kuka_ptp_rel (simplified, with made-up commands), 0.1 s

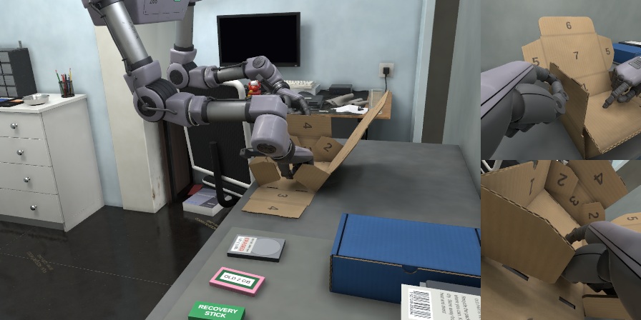R joints 11 -7 81 38 -81 -91, 477 -85 842, 18 14 -97, 6 99 15, 0, tips 33 78 95, 27 111 121, 5 40 64, -11 38 59, -27 36 54. L joints -18 6 119 48 -53 -6, 399 143 942, 11 -63 -77, -97 11 -23, 0, tips 33 -78 95, 26 -109 122, 5 -40 64, -11 -38 59, -27 -36 54. Torso joints 666. Base. Camera 753 -1077 1297, -38 86 -34, 92 38 -5

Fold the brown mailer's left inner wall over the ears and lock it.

L: PTP_REL {A1 0.01, A2 0.29, A3 -0.08, A4 0.23, A5 0.16, A6 0.05}
